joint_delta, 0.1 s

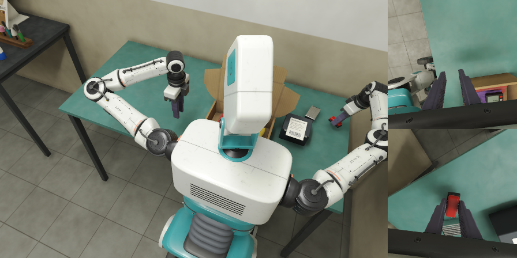R joints 101 37 -113 44 -61 75 -51, 646 -353 53, 15 20 -97, -81 59 -1, 27. L joints 130 76 -97 132 119 -107 -30, 282 301 178, 0 0 -100, 100 1 0, 30. Torso joints 259. Base. Camera -400 -76 1018, 58 26 -77, 41 -91 1

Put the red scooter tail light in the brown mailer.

R537517502530494528518496 B500500500
